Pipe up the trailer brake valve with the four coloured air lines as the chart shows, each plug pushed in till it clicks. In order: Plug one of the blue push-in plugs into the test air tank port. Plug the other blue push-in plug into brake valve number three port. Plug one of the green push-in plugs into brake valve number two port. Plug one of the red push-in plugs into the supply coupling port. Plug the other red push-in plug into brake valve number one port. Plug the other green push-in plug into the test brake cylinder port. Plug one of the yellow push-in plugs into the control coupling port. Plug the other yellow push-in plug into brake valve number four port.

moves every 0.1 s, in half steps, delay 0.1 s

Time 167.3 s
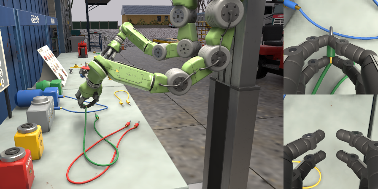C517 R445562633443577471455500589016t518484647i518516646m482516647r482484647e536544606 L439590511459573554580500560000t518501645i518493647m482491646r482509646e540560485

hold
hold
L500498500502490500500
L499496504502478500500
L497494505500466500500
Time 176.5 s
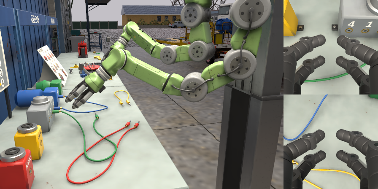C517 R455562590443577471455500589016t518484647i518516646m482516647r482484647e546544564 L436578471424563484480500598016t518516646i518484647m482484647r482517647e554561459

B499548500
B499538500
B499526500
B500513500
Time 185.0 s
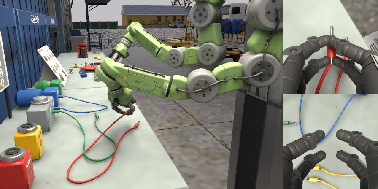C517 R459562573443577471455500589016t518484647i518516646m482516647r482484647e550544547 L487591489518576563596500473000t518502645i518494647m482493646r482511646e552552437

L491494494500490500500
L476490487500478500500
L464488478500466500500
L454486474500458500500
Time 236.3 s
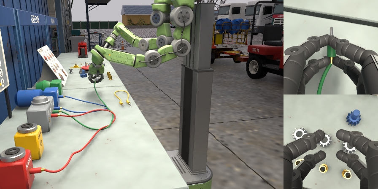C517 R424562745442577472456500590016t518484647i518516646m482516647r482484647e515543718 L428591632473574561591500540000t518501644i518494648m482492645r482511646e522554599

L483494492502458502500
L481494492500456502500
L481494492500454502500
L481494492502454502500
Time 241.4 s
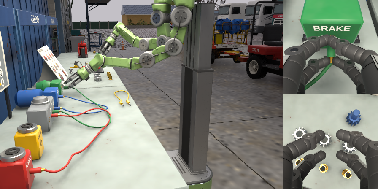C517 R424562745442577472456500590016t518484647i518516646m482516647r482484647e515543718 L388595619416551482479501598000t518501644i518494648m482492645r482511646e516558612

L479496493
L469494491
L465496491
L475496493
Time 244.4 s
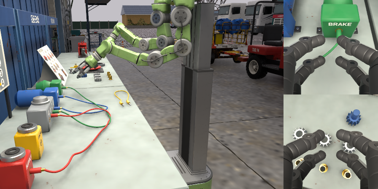C517 R424562745442577471456500590016t518484647i518516646m482516647r482484647e515543718 L409576612424564486482500598016t518516647i518484647m482484647r482516646e531556606

L562486391500506492500
L555486387499506494500
L545484385499506494500
L537484381499506494500
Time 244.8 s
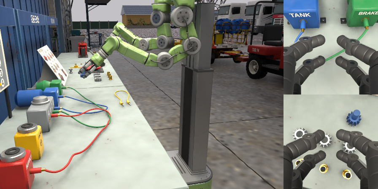C517 R424562745442577471456500590016t518484647i518516646m482516647r482484647e515543718 L422573589427567490487500599016t518516647i518484647m482484647r482516646e540556599

L536484381499506494500
L539486384501504494500e498494469
L550486388501504496500e502496470
L560484392499506496500e506496471
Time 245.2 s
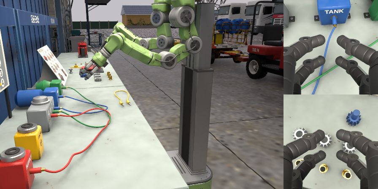C517 R424562745442577471456500590016t518484647i518516646m482516647r482484647e515543718 L430570564429570494491500600016t518516647i518484647m482484647r482516646e541555593

L569484398499506496500
L576486404501504496500
L584488412501504494500
L587486416499506494500
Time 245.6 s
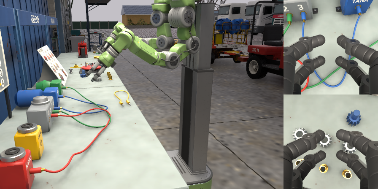C517 R424562745442577471456500590016t518484647i518516646m482516647r482484647e515543718 L445567542431572497496500600016t518516647i518484647m482484647r482516646e544553587

L591486419499506494500
L590486421499506494500
L579484419501506494500
L566486420501504494500
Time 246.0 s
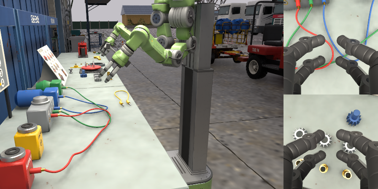C517 R424562745442577471456500590016t518484647i518516646m482516647r482484647e515543718 L465564524434575501501500600016t518516647i518484647m482484647r482516646e547548579

L549490433499504496500
L533492450
L518494473500500498500
L508496493500500498500
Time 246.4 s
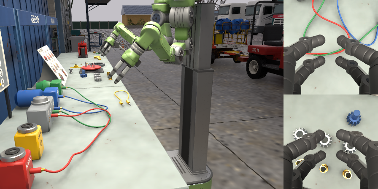C517 R424562745442577472456500590016t518484647i518516646m482516647r482484647e515543718 L474562511435576503504500600016t518516647i518484647m482484647r482516646e546544572

hold
hold
hold
hold
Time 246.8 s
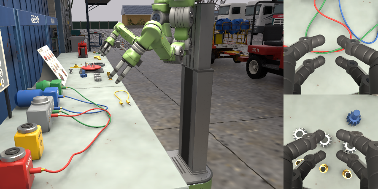C517 R424562745442577472456500590016t518484647i518516646m482516647r482484647e515543718 L475561511436577503504500600016t518516647i518484647m482484647r482516646e546544572

L500500500
L500500502
hold
hold
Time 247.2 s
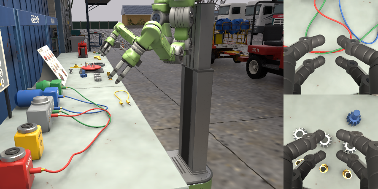C517 R424562745442577472456500590016t518484647i518516646m482516647r482484647e515543718 L474562511436577503504500600016t518516647i518484647m482484647r482516646e546544572

hold
B499503500
B498512500
B495525500
B493538500
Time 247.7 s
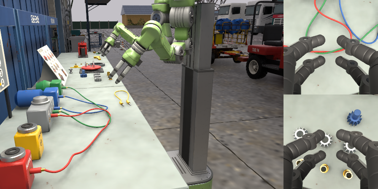C517 R425562743443577471456501590016t518484647i518516646m482516647r482484647e517543713 L475561509436577502504500600016t518516647i518484647m482484647r482516646e548544567

B491547500
B490553500
B489556500
B489556500
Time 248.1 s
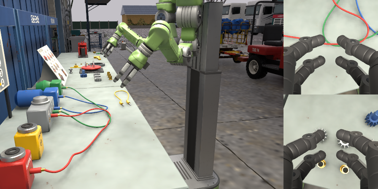C517 R434561721442577472455500590016t518484647i518516646m482516647r482484647e527543692 L484562487436577503504500600016t518516647i518484647m482484647r482516646e557544546

B490551500
B491544500
B493534500
B496523500
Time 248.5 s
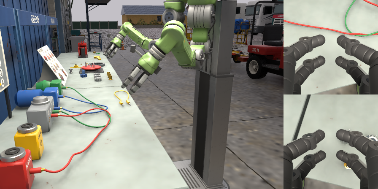C517 R443561701442577472456499590016t518484647i518516646m482516647r482484647e534543673 L493562467436577503504499600016t518516647i518484647m482484647r482516646e565544528

B499510500
hold
hold
hold
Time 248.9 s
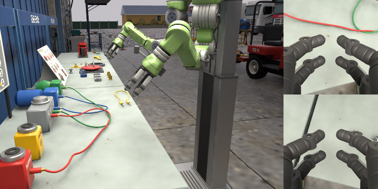C517 R444562698442577472456500590016t518484647i518516646m482516647r482484647e535543671 L494562464436577503504500600016t518516647i518484647m482484647r482516646e566544525

hold
hold
hold
hold
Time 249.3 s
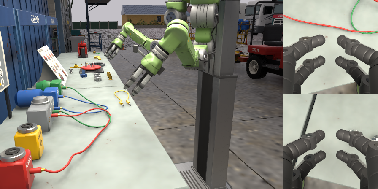C517 R444561698442577472456500590016t518484647i518516646m482516647r482484647e535543671 L494562464436577503504500600016t518516647i518484647m482484647r482516646e566544525

hold
hold
R506502481500490500500
R512504452500480500500
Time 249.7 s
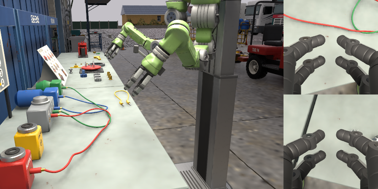C517 R444562697443577471455500589016t518484647i518516646m482516647r482484647e536543670 L494562464436577503504500600016t518516647i518484647m482484647r482516646e566544525

R517508422500468500500e506516481 Le500498500
R521510400500460500500e507516475
R523512392498456500500e509508475
R523512392498454500500e505502475
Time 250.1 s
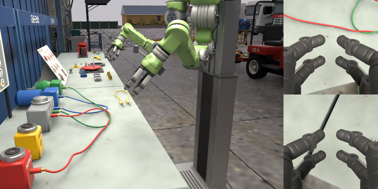C517 R448564679452577458434499575016t518484647i518516646m482516647r482484647e538546665 L494561464436577503504500600016t518516647i518484647m482484647r482516646e566544525

R522514394498454500500e503506478
R521514392498452500500e496512479 Le500500500
R521514392498454500500e496508481
R521514392498454500500e494500478
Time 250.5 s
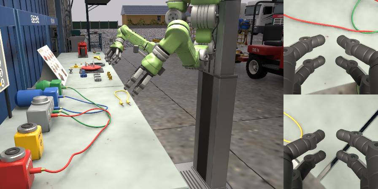C517 R453567655469577444413500548016t518484647i518516646m482516647r482484647e538547660 L494562464436577503504500600016t518516647i518484647m482484647r482516646e566544525

R521514392498454500500e492498480
R521514390498454500500e488500479
R521516392498454500500e482498478
R521518392498454500500 Le498508498
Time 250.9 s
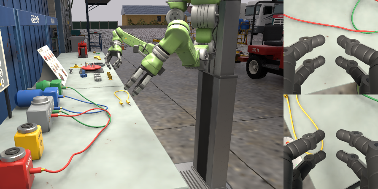C517 R458571630489577437401500516016t518484647i518516646m482516647r482484647e535547655 L494562464436577503504500600016t518516647i518484647m482484647r482516646e566543525

R521520392498456500500
R520520394498456502500
R519518400498458502500
R519516408498462500500
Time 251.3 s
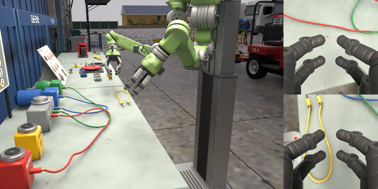C517 R463575606511576436402500482016t518484647i518516646m482516647r482484647e529547649 L494562464436577503504500600016t518516647i518484647m482484647r482516646e566544525

R515512428498470500500
R511508449498480500500
R505504475500490502500
R503500495
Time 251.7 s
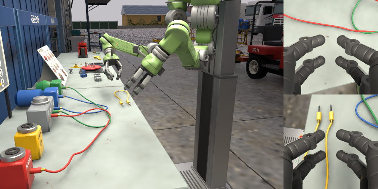C517 R466578592525576440407500463016t518484647i518516646m482516647r482484647e525546644 L494562464436577503504500600016t518516647i518484647m482484647r482516646e566544525

hold
R502498502498500500500
hold
hold
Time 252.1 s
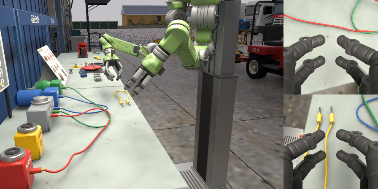C517 R466578591525576440407500462016t518484647i518516646m482516647r482484647e525547644 L494562464436577503504500600016t518516647i518484647m482484647r482516646e566544525

hold
hold
R503498505
R503498507
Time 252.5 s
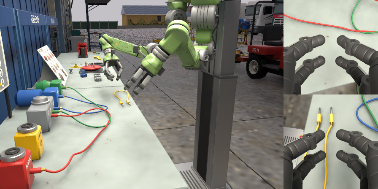C517 R466578592525576439407500462016t518484647i518516646m482516647r482484647e525546644 L494562464436577503504500600016t518516647i518484647m482484647r482516646e566544525

hold
hold
hold
R507512485 Le501490504
R515526468
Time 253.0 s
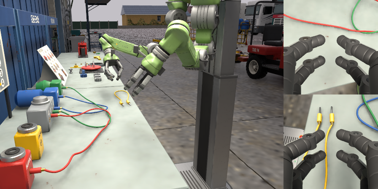C517 R466578592524576439407500462016t518484647i518516646m482516647r482484647e525547644 L494562464436577503504500600016t518516647i518484647m482484647r482516646e566544525

R520538455
R522544445
R523546441
R522548443
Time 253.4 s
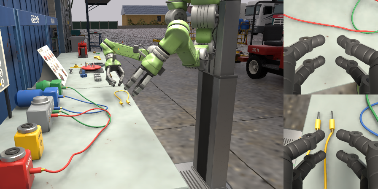C517 R470587580525576440407500462016t518484647i518516646m482516647r482484647e528553640 L494562464436577503504500600016t518516647i518484647m482484647r482516646e566543526

R521554447
R520556455
R513548470
R507538485
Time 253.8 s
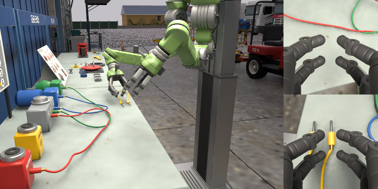C517 R474599569525576440408500462016t518484647i518516646m482516647r482484647e529558637 L494562464436577503504500600016t518516647i518484647m482484647r482516646e566543526

R505528495
R504518499
R502508500
hold
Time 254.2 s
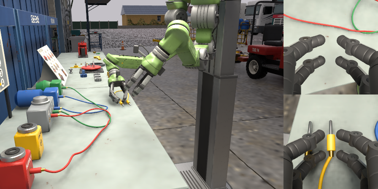C517 R475605568525576439407500462016t518484647i518516646m482516647r482484647e530559637 L494562464436577503504500600016t518516647i518484647m482484647r482516646e566543526

R502502502
hold
Rt500503500i500498500m500497500r500503500
Rt500505500i500496500m500495500r500506500
R502502500t500505500m500495500
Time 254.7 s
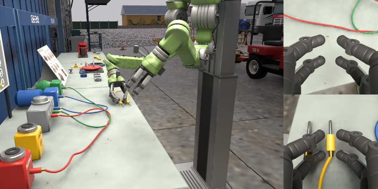C517 R475605568524576439407500462013t518486647i518515646m482515647r482484647e530559637 L494562464436577503504500600016t518516647i518484647m482484647r482516646e566543526

Rt500505500i500496500m500494500r500506500
Rt500505500i500496500m500494500r500506500
Rt500505500i500496500m500499500r500506500
Rt500505500i500496500r500501499
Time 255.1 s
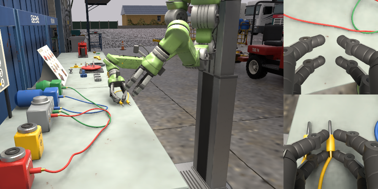C517 R475605567524576439407500462002t518493647i518510646m482510648r482489648e530559637 L494562464436577503504500600016t518516647i518484647m482484647r482516646e566543526

Rt500505500i500496500
Rt500505500i500495500m500499499
R502502502i500494499
Rt500504499i500493499
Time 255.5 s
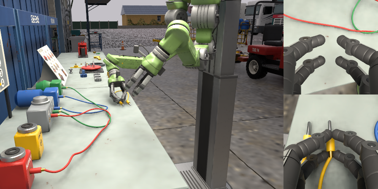C517 R475605567524576439407500462000t518496648i518509648m482511647r482488647e530559637 L494562464436577503504500600016t518516647i518484647m482484647r482516646e566543526

Ri500492499r500501500
R502500502i500491499
R502490502t500515492i500480489m500483492r500517492
R502474502t500531479i500460469m500462475r500538475
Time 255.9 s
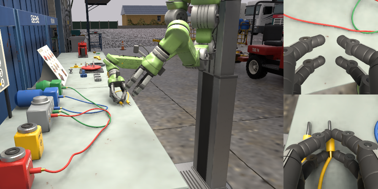C517 R475604567524576439407500462000t518496648i518507649m482510646r482490646e530559637 L494562464436577503504500600016t518516647i518484647m482484647r482516646e566543526

R498444502500506500500t500542464i500447445m500449453r500551453
R494422501500514500500t500544459i500445438m500447445r500553446
R485436501500526500500t500543460
R476464499500538500500
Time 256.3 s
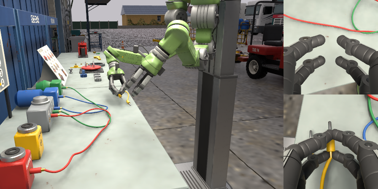C517 R472591567517576437404500473000t518499646i518507648m482509646r482491646e531555638 L494562464436577503504500600016t518516647i518484647m482484647r482516646e566543526

R470482498500544500500
R470492498500546500500t500541462
R470494498498546500500
R470492498498546500500
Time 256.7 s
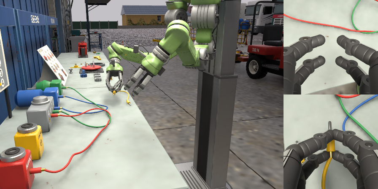C517 R465589566496576435400501507000t518499646i518508648m482509646r482491646e536557639 L494562464436577503504500600016t518516647i518484647m482484647r482516646e566543526

R470492496500546502500
R470494496500546502500
R470494496500548502500
R470492496500548500500
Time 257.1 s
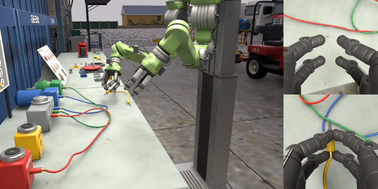C517 R457588565473576440409500541000t518500646i518508648m482509646r482491646e539558639 L494562464436577503504500600016t518516647i518484647m482484647r482516646e566543526

R470494496500546500500
R470494496500546502500
R470494496500546502500
R470494496500546500500
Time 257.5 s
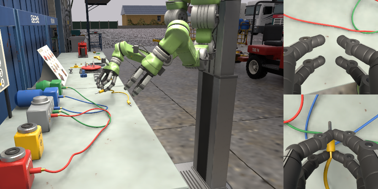C517 R449586564454576453429500570000t518500646i518508648m482509646r482491646e539557636 L494562464436577503504500600016t518516647i518484647m482484647r482516646e566543526

R471492494500546500500
R471492494500546500500
R468492495500548500500
R470494496500546500500
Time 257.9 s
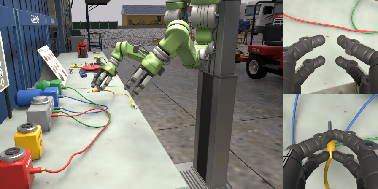C517 R442585562441576472457501591000t518500646i518508648m482509646r482491646e535554629 L494562464436577503504500600016t518516647i518484647m482484647r482516646e566543526

R475494495500538502500
R480494498500530502500
R492494500500518500500
hold
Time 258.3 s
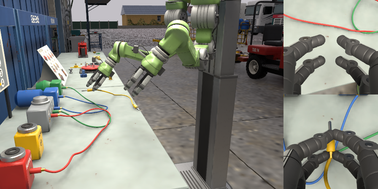C517 R437584562436576486479500598000t518500646i518508648m482509646r482491646e531552623 L494562463436577503504500600016t518516647i518484647m482484647r482516646e566543526

hold
R502498502
hold
hold
hold
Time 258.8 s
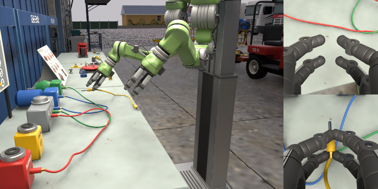C517 R437584562436576486479500598000t518500646i518508648m482509646r482491646e531551623 L494562464436577503504500600016t518516647i518484647m482484647r482516646e566543526

B500502500
B500506500
B501512500
B502519500
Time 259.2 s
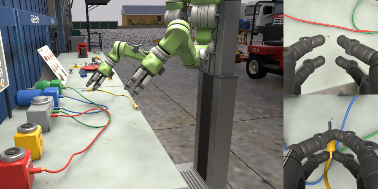C517 R437584560436576486479501598000t518500646i518508648m482509646r482491646e532551621 L495561462436577503504500600016t518516647i518484647m482484647r482516646e567543523

B502525500
B503531500
B503537500
B503542500
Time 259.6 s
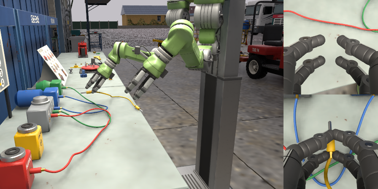C517 R439584546436576486479500598000t518500646i518508648m482509646r482491646e533551607 L496562448436577503504500600016t518516647i518484647m482484647r482516646e568543510

B504545500
B505549500
B505553500
B504556499
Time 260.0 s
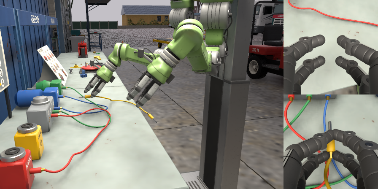C517 R441584525436576486479500598000t518500646i518508648m482509646r482491646e536551586 L499562427436577503504500600016t518516647i518484647m482484647r482516646e571543488

B504558499
B505560500
B505561500
B505560500
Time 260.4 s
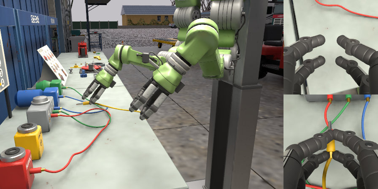C517 R445584498436576486479500598000t518500646i518508648m482509646r482491646e540551560 L502562400436577503504500600016t518516647i518484647m482484647r482516646e575543462

B505559500
B505558500
B505557500
B505554500
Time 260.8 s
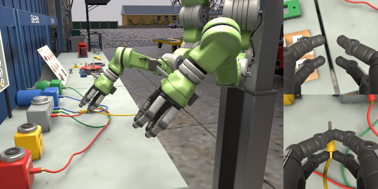C517 R448584473436576486479500598000t518500646i518508648m482509646r482491646e543551534 L505562375436577503504500600016t518516647i518484647m482484647r482516646e578543437

B504551500
B504547500
B504542500
B503537500
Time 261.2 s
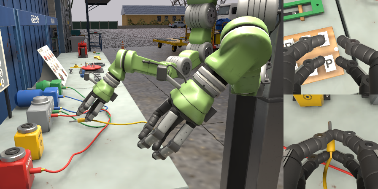C517 R451584451436576486479500598000t518500646i518508648m482509646r482491646e545551513 L508562353436577503504499600016t518516647i518484647m482484647r482516646e580543416

B502532500
B502526500
B502520500
B501514500
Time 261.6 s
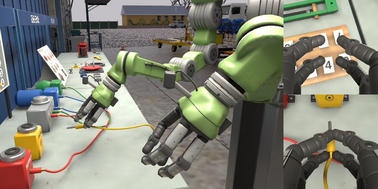C517 R452584440436576486479500598000t518500646i518508648m482509646r482491646e547552502 L510562342436577503504500600016t518516647i518484647m482484647r482516646e582543404

B501508499
hold
hold
hold
